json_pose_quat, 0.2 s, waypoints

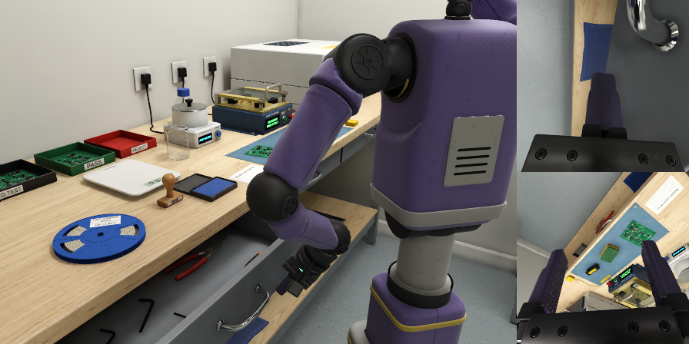R 324 33 627, 1 0 -100, 0 100 0, 68. L 113 248 34, 29 48 -83, 58 60 55, 0. Camera -594 454 603, 91 -19 -38, -20 -98 1
{"right": {"position": [0.324, 0.033, 0.627], "rotation": [0.004, 0.001, 1.000, 0.000], "gripper": 0.068}, "left": {"position": [0.113, 0.248, 0.034], "rotation": [0.053, 0.343, 0.892, 0.289], "gripper": 0.000}}

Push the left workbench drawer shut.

{"right": {"rotation": [0.004, 0.000, 1.000, 0.000]}, "left": {"position": [0.117, 0.254, 0.034], "rotation": [0.054, 0.347, 0.891, 0.288]}}
